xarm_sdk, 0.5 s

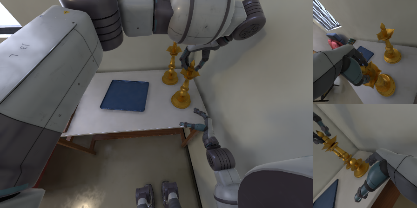R 438 -248 90, 75 57 -35, 58 -81 -8, 119, tips 21 -14 152, 30 130 154, 6 130 155. L 628 -262 307, 0 1 -100, -58 -82 -1, 33, tips 21 -31 153, 34 -85 154, 9 -85 154. Camera 177 -10 651, 56 -8 -82, -13 -99 0
right.set_servo_cartesian([437.8, -247.6, 89.6, -167.5, -68.9, 23.9])
right.set_gripper_position(850)
right.move_thumb(21.3, -13.6, 151.9)
right.move_index(29.9, 129.6, 153.6)
right.move_middle(5.8, 130.3, 154.5)
left.set_servo_cartesian([627.5, -262.2, 306.5, -179.6, 0.5, -35.2])
left.set_gripper_position(238)
left.move_thumb(21.2, -31.1, 153.1)
left.move_index(33.8, -84.7, 154.5)
left.move_middle(9.1, -85.1, 154.2)

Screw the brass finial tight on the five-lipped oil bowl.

right.set_servo_cartesian([438.0, -247.8, 89.5, -167.5, -68.9, 23.9])
right.move_thumb(21.2, -13.5, 151.9)
right.move_index(30.0, 129.5, 153.6)
right.move_middle(5.7, 130.2, 154.5)
left.set_servo_cartesian([627.5, -263.5, 305.4, -179.6, 0.5, -35.2])
left.set_gripper_position(195)
left.move_thumb(21.2, -34.6, 153.1)
left.move_index(33.8, -80.7, 154.5)
left.move_middle(9.1, -81.1, 154.2)
